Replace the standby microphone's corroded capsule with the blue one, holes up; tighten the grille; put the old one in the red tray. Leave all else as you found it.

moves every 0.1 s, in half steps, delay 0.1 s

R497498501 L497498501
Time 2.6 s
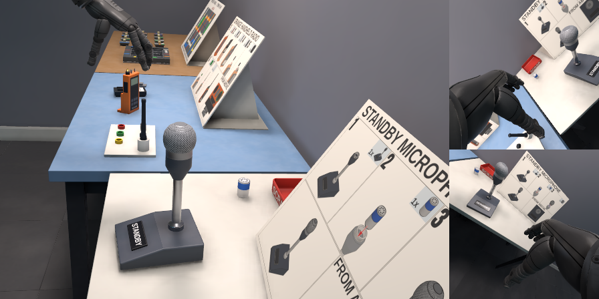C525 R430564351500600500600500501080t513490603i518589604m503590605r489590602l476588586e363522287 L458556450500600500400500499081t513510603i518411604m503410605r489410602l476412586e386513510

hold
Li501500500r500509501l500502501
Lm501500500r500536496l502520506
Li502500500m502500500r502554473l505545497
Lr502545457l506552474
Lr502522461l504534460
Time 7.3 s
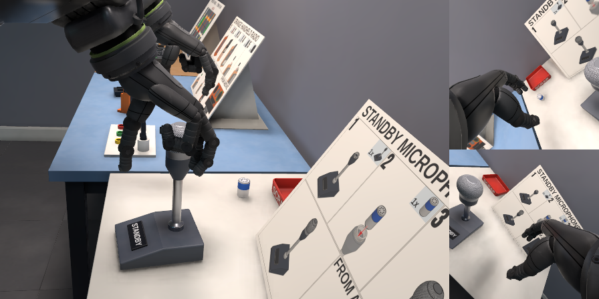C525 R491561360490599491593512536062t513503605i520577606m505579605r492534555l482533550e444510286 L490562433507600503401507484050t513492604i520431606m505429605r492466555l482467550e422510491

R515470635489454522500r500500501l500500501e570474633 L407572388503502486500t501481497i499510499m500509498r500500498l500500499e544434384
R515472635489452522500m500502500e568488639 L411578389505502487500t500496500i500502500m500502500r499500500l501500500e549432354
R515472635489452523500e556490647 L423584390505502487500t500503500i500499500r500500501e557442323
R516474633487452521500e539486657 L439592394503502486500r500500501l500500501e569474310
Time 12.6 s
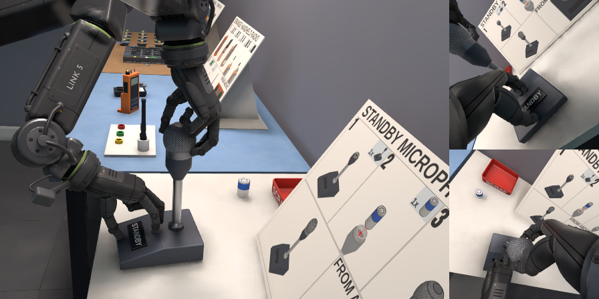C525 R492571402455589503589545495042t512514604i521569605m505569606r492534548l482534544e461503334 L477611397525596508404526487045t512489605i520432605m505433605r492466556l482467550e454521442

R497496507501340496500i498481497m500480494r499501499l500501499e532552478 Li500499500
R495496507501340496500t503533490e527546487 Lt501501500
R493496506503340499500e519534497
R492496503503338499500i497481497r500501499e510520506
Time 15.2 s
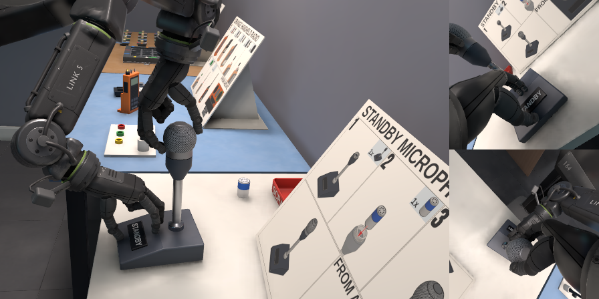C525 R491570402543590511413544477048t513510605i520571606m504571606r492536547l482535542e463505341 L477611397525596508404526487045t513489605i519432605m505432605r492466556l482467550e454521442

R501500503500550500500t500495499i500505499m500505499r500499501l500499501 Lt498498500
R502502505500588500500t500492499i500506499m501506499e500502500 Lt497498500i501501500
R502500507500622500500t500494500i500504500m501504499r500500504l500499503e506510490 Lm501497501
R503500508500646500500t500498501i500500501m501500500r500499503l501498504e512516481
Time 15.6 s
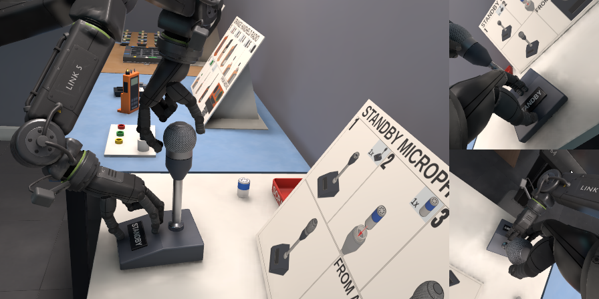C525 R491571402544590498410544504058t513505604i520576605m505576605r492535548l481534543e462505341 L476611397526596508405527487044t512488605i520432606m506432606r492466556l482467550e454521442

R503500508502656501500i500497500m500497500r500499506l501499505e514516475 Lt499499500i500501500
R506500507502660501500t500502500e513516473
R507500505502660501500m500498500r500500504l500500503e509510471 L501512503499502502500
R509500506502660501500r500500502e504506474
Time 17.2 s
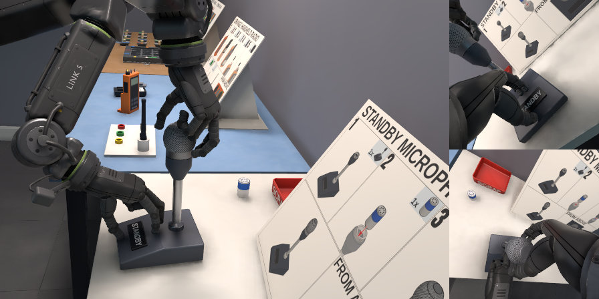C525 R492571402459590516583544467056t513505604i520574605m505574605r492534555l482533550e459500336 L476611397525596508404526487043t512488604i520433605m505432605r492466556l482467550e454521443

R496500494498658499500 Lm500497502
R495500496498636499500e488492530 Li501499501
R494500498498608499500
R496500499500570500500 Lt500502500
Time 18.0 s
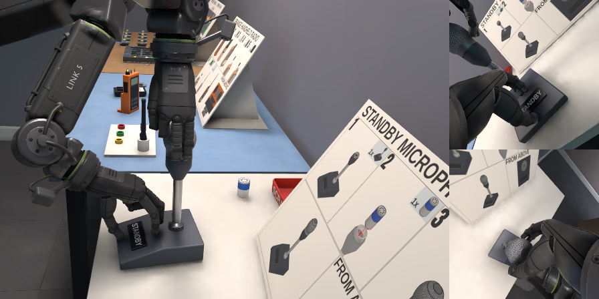C525 R492571402494590544513544411056t513505604i520574605m505574605r492534555l482533550e455496343 L477611398526596508404527488043t512489604i520433605m505433605r492466556l482467550e454521443

Lm500496502
Rt499503500i499496500m500497500
R500500500500502500500t499509500i499490500m500492500
R500500500500504500500t500503500i500498500m500499500
Rt500508500i500496500m500497499r500500499
Rt501514499i499493500m500494499r500500497l501500498 Li500499500
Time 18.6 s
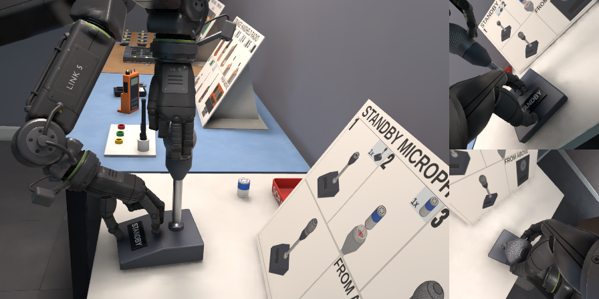C525 R492571402494590544512544411049t512509604i520570605m505571606r492534555l482533550e455496343 L477611397526596508404527488044t512489604i520432605m505432605r492466556l482467550e454521443

Rt502520497i499489499m500490498
R500500500500496500500 Lt501502501
R502500501500474500500t502521496i499487499m500488498r500500498l500500498
R504500501500444500500r500500498
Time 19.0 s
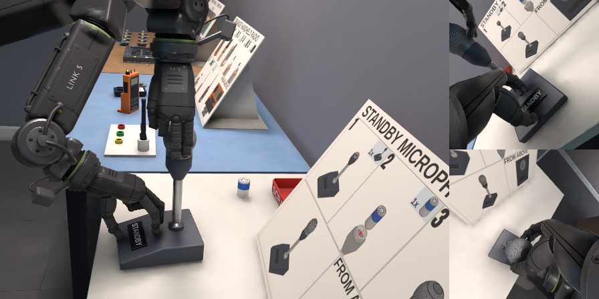C525 R492571402494590544513544411045t513511605i520570605m505570605r492534552l483533548e455496343 L477611397526596508404526488044t512488604i520432605m505432605r492466556l482467550e454521443

R506500502500404500500r500500498l500500498e516514476 Lt501503500
R507500505500374500500r500500498l501501498 Li500501500
R506500507500354500500
R505500509500344500500t500521496r500500498l500501498e529532460
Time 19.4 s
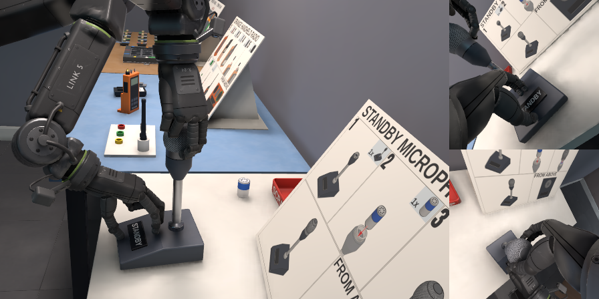C525 R492571402473590535554544429045t513512605i520569605m505569605r492534550l483533545e457498340 L477611397525596508404526488044t512489604i520432605m505433605r492466556l482467550e454521443

R503500510500340500500e530536462
R501500509501338498500e531540465 Li499501500m500495502
R498500510501338498500r500501499l500501499e534548468
R496498509501338498500e534550475
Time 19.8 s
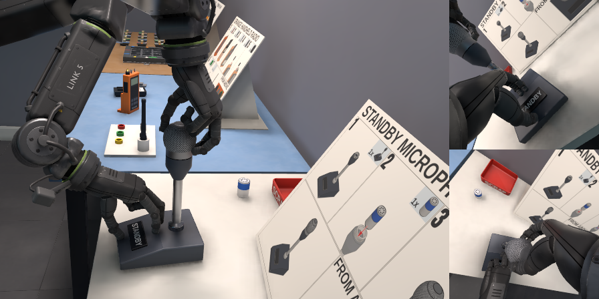C525 R492571402456590502590544495045t514512605i521570605m505570605r492534548l482534544e462504334 L477611397526596508404526488044t512489604i520432605m505433605r492466556l482467550e454521443

R494498509500340500500e525540486
R493500508500340500500e523538492
R491500505502340501500t499520496i498486498r499501499e517530500
R490500503502338501500e516526504 Lm500494502
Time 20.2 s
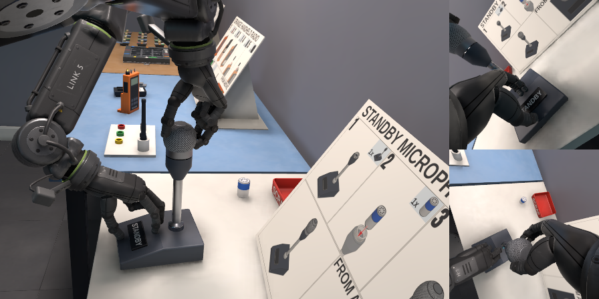C525 R492570402470590467561544565045t513512605i521570606m505570606r492535548l482535543e466510331 L477611398526596508404526488044t513489604i520432605m505433605r492466556l482467550e454521443

R489500500502338501500e507512514
R490498498500338500500e503504519
R491500496499338502500e497494525
R491500494499338502500e499498525
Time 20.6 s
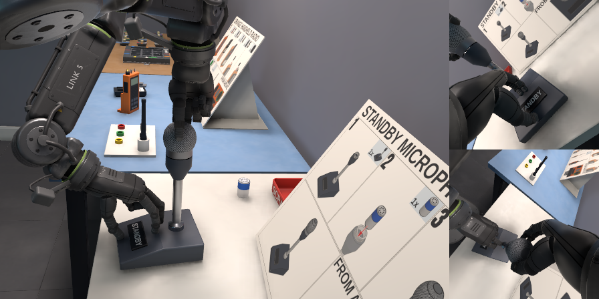C525 R492570403506590456489544589045t512513604i520570605m505570606r491535547l482535543e468513332 L477611398526596508404526488044t513489604i519432605m506432605r492466556l482467550e454521443

R492500493499338502500e497498523 Li501500501
R495498491499338502500e496494522
R496498490499338502500e489482523 Li501500500
R497498490499344502500e477464530 Lt500502501m499495502
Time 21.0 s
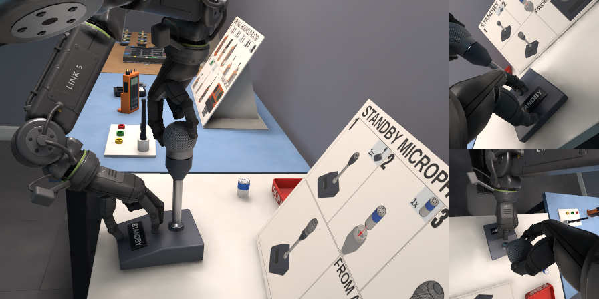C525 R491570402538590477424544547045t511513604i520570605m505571606r491535547l482535543e467512336 L476611398526596508404527488045t513490604i520432606m506432605r492466556l482467550e454521443

R499498491499364502500t502519496m500487497r500501500e471458529
R500498494499392502500e470460527
R501498496500430500500 L502512501t500501500
Lt500495499i499503500m500502500
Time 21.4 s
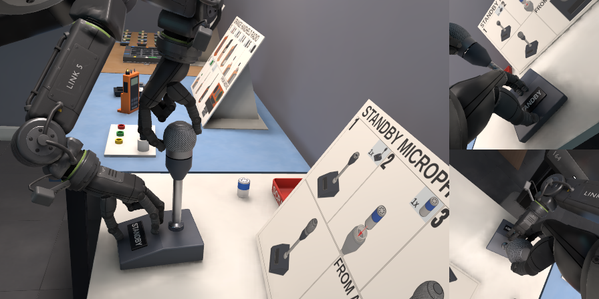C525 R491570402543590507411544486045t512512604i520569605m505570605r491536547l482535543e464507340 L476611397525596508404526488045t513490605i520433605m505432605r492466556l482467550e454521443

Lt501486497i499508499m500508498r500500498l501500498
R501500498498496499500 Lt502476495i499512498m500512497
Lt501481497i499509499m500509498r500500497
Lt500493499i499510499m500505500l501500498
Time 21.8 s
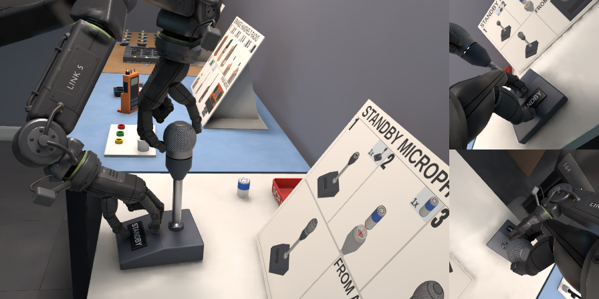C525 R491570402542590512413544476045t512512604i520569605m505570605r491536547l482535543e462505341 L477611397526596507404526487027t513477603i520435605m505441603r492466554l482467549e454521443

Rt501515498i499490499m500491498 Lt500500501i500505500m500501501r500500498
R502498501500502500500t500505500i500497500m500497500 Lt500503501i500502500m500499501r500500498l500500498
R502498501500504500500t500499500i500501500m500501500 Lt499508502i500494501m500492501r500500498l500500498
Rt500499500i500501500m500501500 Lt499509502i500493501r500499498
R500500500500506500500t500498500i500502500m500502500 Lt499509502m500493501r500499499l500499499
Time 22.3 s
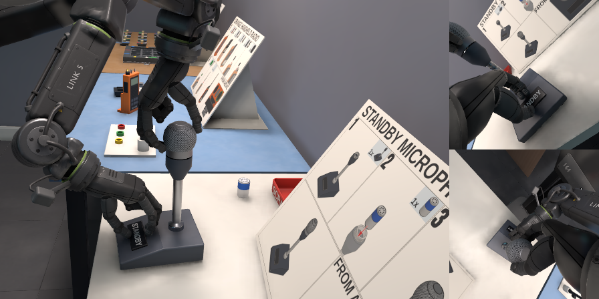C525 R491570402542590511413544477047t512511605i520571605m505571606r491536547l482535543e462505341 L476611397525597507404526487023t514476603i519441604m505441604r492466551l482467546e454521443

R499500502500524500500t500498500i500502500m500502500e496494505 Lt499509501r500499501l500500501
R499502502500550500500t500496500i500503500m500503500 Lt500502501i501502501m500505501
R500502506500588500500e500498500 Lt500502501r500500502l500500502
R501500509500622500500t500496500i500501500m500501500r500500501l500500501e508508490 Lr500500502
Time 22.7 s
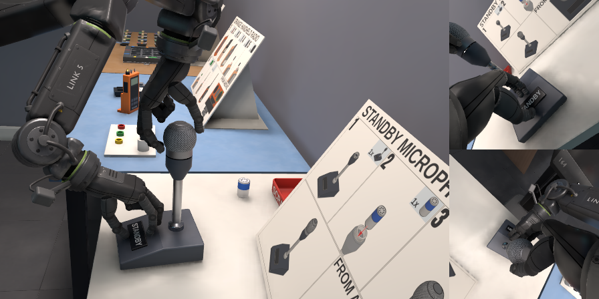C525 R492570402543590507411544486052t512509604i520573605m505574606r491536547l482535543e462505341 L477611397525597507404526487029t513480604i519440604m505437604r492466551l482467546e454521443

R503500508500644500500i500499500m500498500r500500503l500499503e514516482 Lt499501500l500500502
R503500508500656500500r500499503l500499502e515520474
R504500506502660501500t501500500r500498506l501498504e514518471
R506500507502660501500l500500503e508510473 Lr500500501
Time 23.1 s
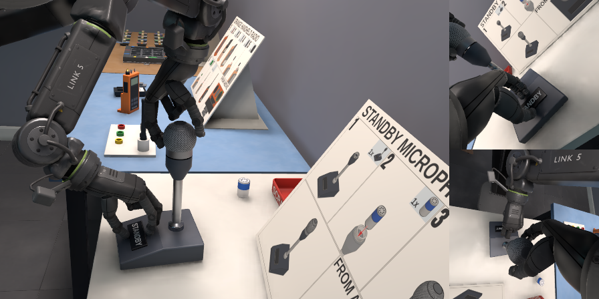C525 R492570402538590476424545547056t512505605i520574605m505574606r491536550l482534545e463506339 L477611397525596507404526487027t514481604i520442605m505441605r492466553l482467548e454521443

R507500505502660501500e501502475
R507500503502660501500l500500501e498498478
R508500501503662499500r500500501l501499502e492490482
R509498499501662498500e488482487
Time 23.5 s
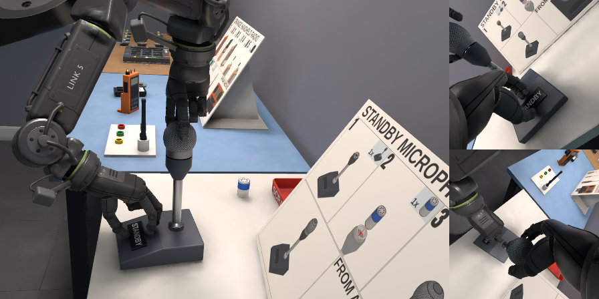C525 R492571402506590456487545589055t513505605i520574605m505573606r491534554l481534548e464507336 L477611397526596507404526487027t514481604i520442605m505441605r492466554l482467549e454521443

R508498497501662498500e486478492
R508500497500662500500e487482495
R507500494503662499500e487482499
R505500493501662498500e485482505
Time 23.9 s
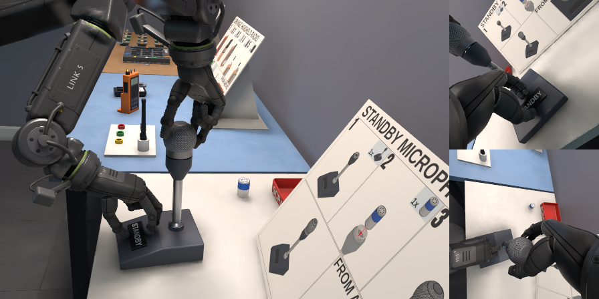C525 R492570402470590467560544566055t513505605i520574605m505573606r491534555l482533550e462504334 L477611397526596507404526487027t514481604i520442605m505441605r492466554l482467549e454521443

R503500493501662498500e479474515
R501500492500662500500e481478520
R499500491500660500500
R497500490500660500500r500500501
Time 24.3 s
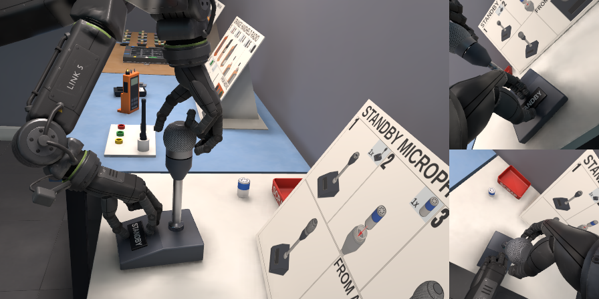C525 R492570402456590502590544496055t513505605i520574605m505573606r491534555l482533550e459501335 L477611397526596507404526487027t514481604i520442605m505441605r492466554l482467549e454521443

R495498491498660499500
R494498493498658499500e483484536
R493498495498638499500
R494500498498610499500
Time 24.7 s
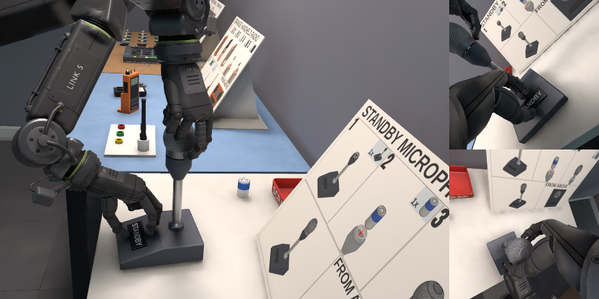C525 R492570402473590535554544429055t513505605i520574605m505573606r492534556l482533550e456497340 L477611397526596507404526487027t514481604i520442605m505441605r492466554l482467549e454521443

R496500499498570499500
hold
R498500499500514500500
hold
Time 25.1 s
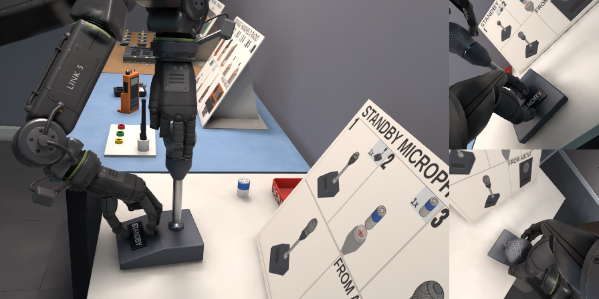C525 R492570402493590543515544411055t513505605i520574605m505573606r492534556l482533550e455496343 L477611397526596507404526487027t514481604i520442605m505441605r492466554l482467549e454521443

hold
R500500500
Rt500503500i500497500m500497500
R500500500500502500500t500508500i500491500m500492500
R500500500500504500500t500502500i500499500m500499500
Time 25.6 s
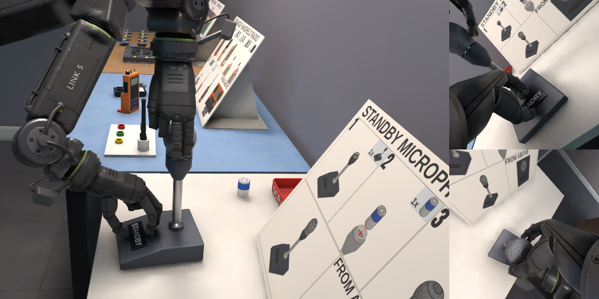C525 R492570402494590544513544411052t513507605i520572605m505572606r492534556l482533550e455496343 L477611397526596507404526487027t514481604i520442605m505441605r492466554l482467549e454521443

Rt500508500i499497500m500497499r500500499l500500499
Rt501515498i499494499m500494498r500500497l500500498
Rt501521497i499490499m500490498
R500500500500496500500t501519497i499490499m500490498l501500498
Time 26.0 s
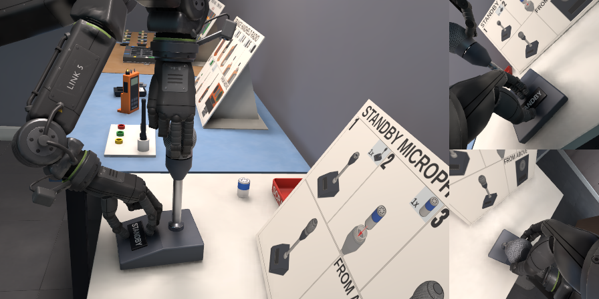C525 R492570402494590544512544411046t513511605i520570605m505570605r492534554l482533549e455496343 L477611397526596507404526487027t514481604i520442605m505441605r492466554l482467549e454521443

R502500501500474500500t502521496i499487499m500487498r500500498l501501498
R504500501500444500500r500500498
R506500502500404500500r500500498l500500498e517514474
R507500505500374500500r500500498l500500498
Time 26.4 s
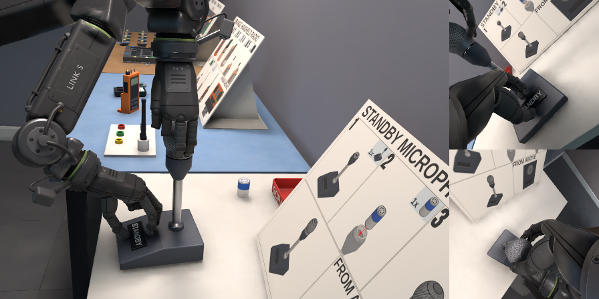C525 R492570402487590542526544414045t513511605i520569605m505569605r492534552l483534546e455496342 L477611397526596507404527487027t514481604i520442605m505441605r492466554l482467549e454521443

R506500507500354500500
R505500509500344500500t501521496r500500498l500500498e530534458
R503500510500340500500e531538461
R501500509500338500500e531542465
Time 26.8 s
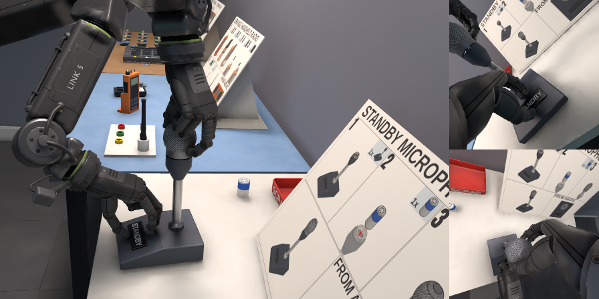C525 R492570402461590521579544457045t513512605i520569605m505569605r492534550l482534544e459500337 L477611397526596507404526487027t514481604i520442605m505441605r492466554l482467549e454521443

R498500510500338500500t500521496r500501498l500501499e532548468
R496500509502338501500e533552472
R494500509502340501500e526542482
R493498506502340501500e523538490
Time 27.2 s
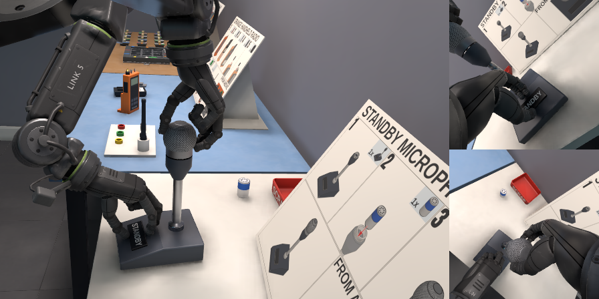C525 R492570402459590483583544534045t513512605i520569605m505569605r492535548l482534543e464507332 L477611397526596507404526487027t514481604i520442605m505441605r492466554l482467549e454521443

R490498504502340501500e520532497
R488500502502338501500e515524506
R489500500502338501500e510516513
R488500497500338500500e503504520
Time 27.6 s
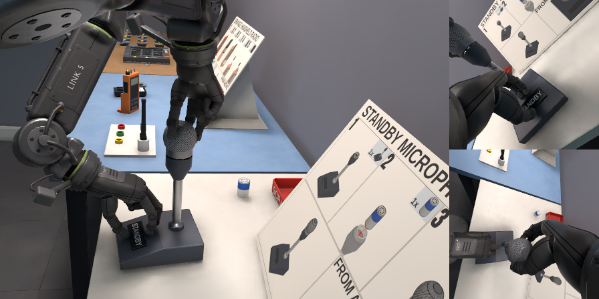C525 R492570403487590458527544586045t513512605i520570605m505569606r492535547l482534543e467512331 L477611397526596507404526487027t514481604i520442605m505441605r492466554l482467549e454521443

R489500496499338502500e496492526
R490500494499338502500e496494526
R492498493499338502500e499500523
R494498489499340502500e497496523
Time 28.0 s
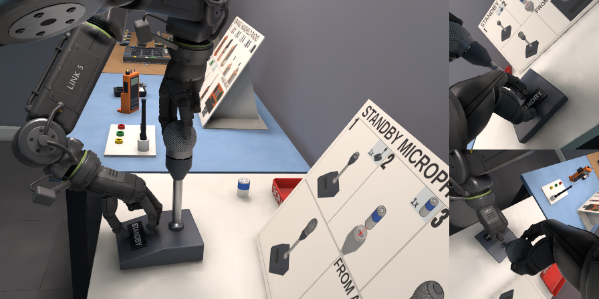C525 R492570403524590463451544575045t512512605i520570605m505569606r492535547l482534543e467512334 L477611398526596507404526487027t514481604i520442605m505441605r492466554l482467549e454521443

R496500490499340502500e490482526
R498500488497344501500e475462531
R500500489500362500500e470456531
R501498492500390500500e470460527
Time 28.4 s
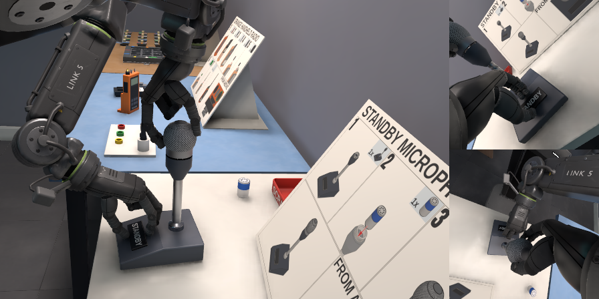C525 R491570402544590495411544512045t512512605i520570605m505570606r492535547l482534543e466510338 L477611398526596507404527487027t514481604i520442605m505441605r492466554l482467549e454521443

R502498494499430502500e479472520
hold
R501500498498486499500
R501500498
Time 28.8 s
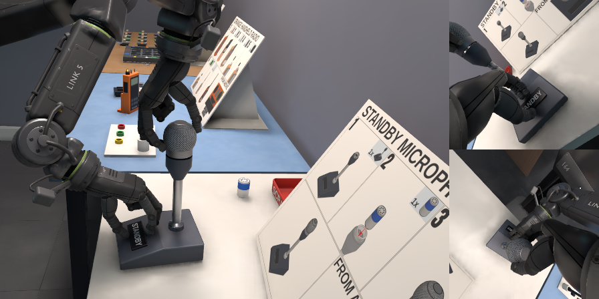C525 R491570402542590512413543477045t512512605i520570605m505569606r492535547l482534543e462505341 L477611397526596507404526487027t514481604i520441605m505441605r492466554l482467549e454521443

hold
Rt503520496r500501499l500501500
Rt502515498i499490499m500490498r500501500
R501500498500504500500t501505500i500497500m500497500l501500500
Rt500499500i500501500m500501500r500499500l500499500
R501500498500506500500t500499500i500501500m500501500r500499500
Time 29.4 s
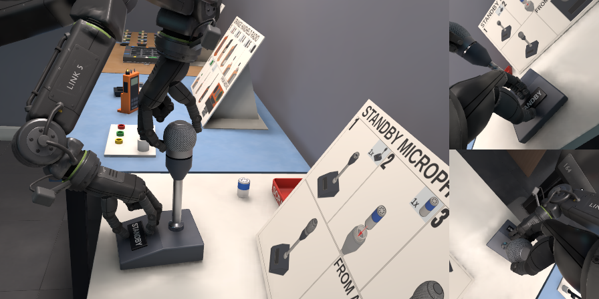C525 R491570402542590512413544476045t512512605i520570605m505570606r492536547l482535543e462504341 L477611397526596507404527487027t514481604i520441605m505441605r492466554l482467549e454521443

R500500500498508499500t500498500i500502500m500502500
R499500502498524499500t500498500i500502500m500502500
R499500502500548500500t500496500i500504500m500504500
R500500504500588500500i500503500
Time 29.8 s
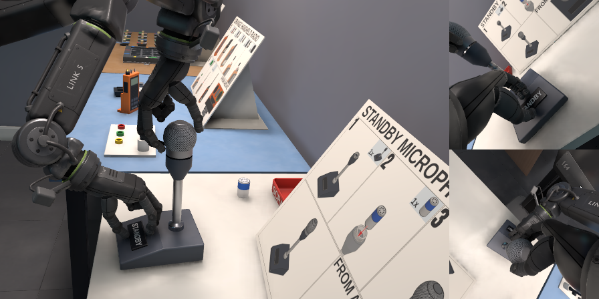C525 R492570402543590510412544480050t512509605i520572605m505572606r492535547l481534543e462504341 L477611397526596507404526487027t514481604i520442605m505442605r492466554l482467549e454521443

R502500507500622500500t501496500i499500500m500501500r500499502l500500502e509514488
R503500510500646500500t501498500i500498500m500499500r500499505l501499502e514518482
R503502508500656500500l501499505e519524475
R506500507502660501500e513516473
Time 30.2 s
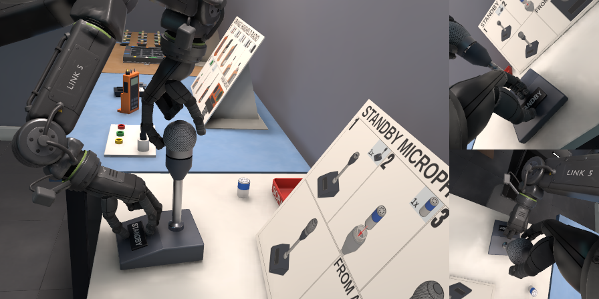C525 R492570402542590485415544530056t512505605i520574605m505575606r492534549l481534544e463505340 L477611397526596507404527487027t514481604i520442605m505442605r492466554l482467549e454521443

R506500507502660501500r500500502e509512471
R507498505502662501500r500500502e504504474
R507500503502662501500l500500501e500498478
R508500501502662501500i499500500l500500501e492488482
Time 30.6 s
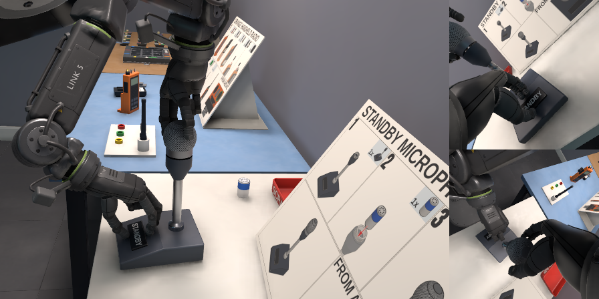C525 R492570402516590458468545584056t512505605i521573605m505574606r492533553l482533548e464507336 L477611397526596507404526487027t514481604i520442605m505442605r492466554l482467549e454521443

R509500499501662498500r500500501l500500501e485480488
R508500497501660498500e483478493
R508500497501660498500e487482495
R507500494501662498500e489486496
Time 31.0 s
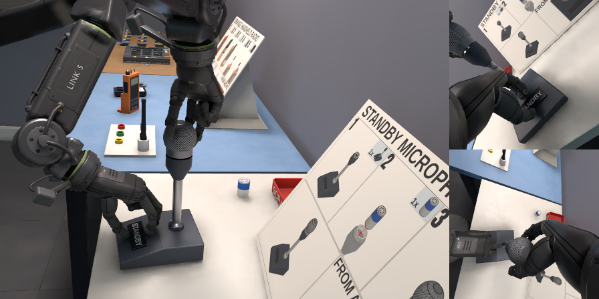C525 R492570402478590461544545578056t512505605i520573605m505574606r492533554l482533549e463505334 L477611397526596507404526487027t514481604i520442605m505442605r492466554l482467549e454521443

R505500493501662498500e485480505
R504500491501662498500e481476514
R501498492501662498500r500500501l500500501e481476520
R497500490500662500500e476474527
